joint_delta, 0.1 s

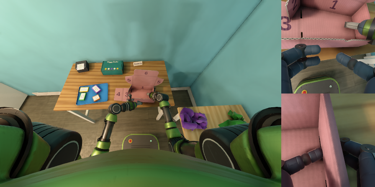R joints -8 -5 95 33 -53 75, 569 -137 7, 62 -16 -77, -10 -99 12, 2, tips 0 -15 123, 12 5 130, -12 4 128. L joints -12 -23 122 55 -63 70, 432 41 111, 62 -28 -73, -18 -96 21, 26, tips 0 22 130, 12 -21 131, -12 -21 131. Torso joints 639. Base. Head 0 61. Camera 93 1 848, 49 0 -87, 0 -100 0

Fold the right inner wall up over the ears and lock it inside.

R504529484479431554498t500506499i500488493m500489496 L500502500499499501499t500500500i500501500m500500500 B500500500 E499500
